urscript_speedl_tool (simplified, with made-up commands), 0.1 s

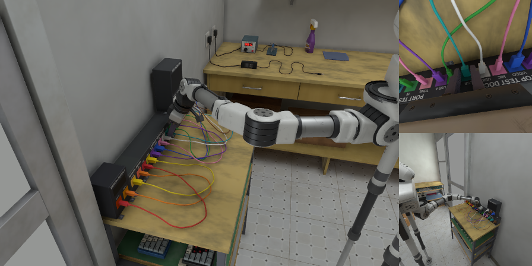R -124 663 1001, -37 92 11, -28 0 -96, 23. Base. Camera 721, -1 56 83, 100 2 0

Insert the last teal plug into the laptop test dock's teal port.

speedl(in_tool([-0.007, 0.008, -0.029, 0.00, 0.00, 0.00]), a=5)
rq_move(183)
set_base([0.000, 0.000, 0.00])
